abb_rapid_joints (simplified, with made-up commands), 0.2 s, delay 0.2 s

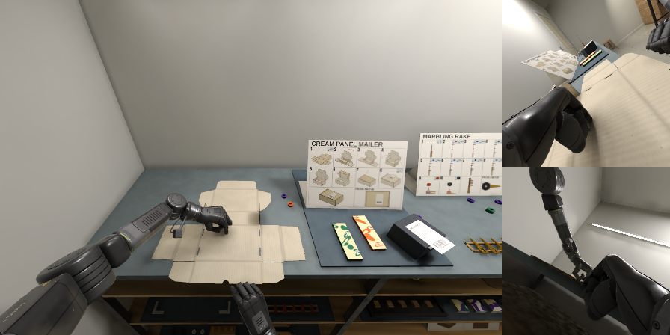R joints 10 20 -74 79 -124 -54 144, 351 54 -6, 78 53 -34, 28 19 94, 0, tips 21 44 80, 17 48 125, 6 43 74, -10 40 66, -22 39 60. L joints 55 24 -66 45 123 -60 -91, 550 101 14, 5 -35 -94, -11 93 -35, 0, tips 21 -44 80, 17 -48 124, 6 -44 74, -10 -40 66, -22 -39 60. Torso joints 381. Base. Head 0 35. Camera 77 0 651, 82 0 -57, 0 -100 0
T_ROB_R: MoveAbsJ [10.2,20.4,-74.1,79.2,-123.7,-54.0,143.7], v10, fine, tool0;
T_ROB_R: g_MoveTo 0.0;
T_ROB_R: Set_thumb [21.0,44.0,80.4];
T_ROB_R: Set_index [17.1,48.2,124.7];
T_ROB_R: Set_middle [6.3,43.4,73.9];
T_ROB_R: Set_ring [-9.8,40.1,66.3];
T_ROB_R: Set_little [-22.4,38.8,60.1];
T_ROB_L: MoveAbsJ [55.4,24.1,-65.9,44.9,123.1,-60.2,-91.4], v10, fine, tool0;
T_ROB_L: g_MoveTo 0.0;
T_ROB_L: Set_thumb [20.9,-44.1,80.2];
T_ROB_L: Set_index [17.2,-48.1,124.2];
T_ROB_L: Set_middle [5.9,-43.9,74.5];
T_ROB_L: Set_ring [-10.2,-39.9,66.2];
T_ROB_L: Set_little [-22.4,-38.8,60.1];
Set_torso [381.2];
Set_base [0.0,0.0,0.0];
Set_head [0.0,34.9];

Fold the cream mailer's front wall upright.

T_ROB_R: MoveAbsJ [8.4,21.6,-66.5,91.0,-112.4,-39.8,130.2], v300, fine, tool0;
T_ROB_R: Set_thumb [21.4,43.8,80.4];
T_ROB_R: Set_index [17.3,48.3,124.3];
T_ROB_R: Set_ring [-9.8,40.1,66.2];
T_ROB_R: Set_little [-22.4,38.8,60.0];
T_ROB_L: MoveAbsJ [54.8,23.6,-66.4,43.5,122.6,-60.2,-92.2], v60, fine, tool0;
T_ROB_L: Set_thumb [20.9,-44.2,80.0];
T_ROB_L: Set_index [19.2,-37.4,119.1];
T_ROB_L: Set_middle [5.9,-43.9,74.4];
T_ROB_L: Set_ring [-10.2,-39.7,66.1];
T_ROB_L: Set_little [-22.4,-38.8,60.0];
Set_base [0.0,0.2,0.0];
